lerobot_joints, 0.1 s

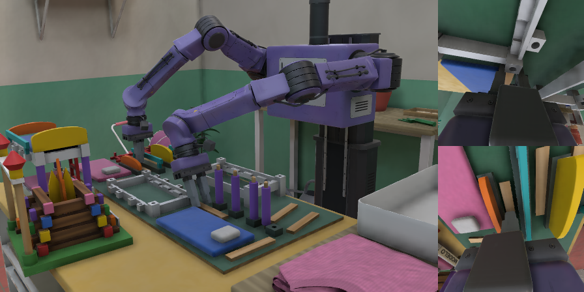R joints 121 -11 -32 88 61 -56 61, 538 -373 49, 0 0 -100, -100 -1 0, 0. L joints 92 -5 60 51 -49 -106 -1, 575 54 27, 0 41 -91, -100 -1 0, 25. Torso joints 682. Base. Camera 1152 918 440, -58 -78 -25, -80 60 -3
{"right_j1.pos": 121.0, "right_j2.pos": -10.7, "right_j3.pos": -31.8, "right_j4.pos": 88.2, "right_j5.pos": 60.7, "right_j6.pos": -56.5, "right_j7.pos": 61.2, "right_grip.pos": 0, "left_j1.pos": 92.0, "left_j2.pos": -4.7, "left_j3.pos": 59.8, "left_j4.pos": 51.4, "left_j5.pos": -49.5, "left_j6.pos": -106.0, "left_j7.pos": -1.2, "left_grip.pos": 27, "t1.pos": 681.6, "forward.pos": 0.0, "left.pos": 0.0, "turn_left.pos": 0.0}

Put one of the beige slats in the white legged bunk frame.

{"right_j1.pos": 121.0, "right_j2.pos": -10.7, "right_j3.pos": -31.8, "right_j4.pos": 88.2, "right_j5.pos": 60.7, "right_j6.pos": -56.5, "right_j7.pos": 61.2, "right_grip.pos": 0, "left_j1.pos": 92.0, "left_j2.pos": -4.7, "left_j3.pos": 59.8, "left_j4.pos": 51.3, "left_j5.pos": -49.5, "left_j6.pos": -106.0, "left_j7.pos": -1.2, "left_grip.pos": 0, "t1.pos": 681.6, "forward.pos": -0.1, "left.pos": 0.0, "turn_left.pos": 0.0}
